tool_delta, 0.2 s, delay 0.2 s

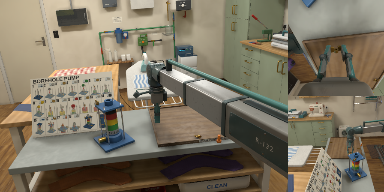R 22 505 1057, -4 100 -1, 0 1 100, 30. Camera 581, -3 35 94, 100 8 0

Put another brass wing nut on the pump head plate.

R548480402515568489492
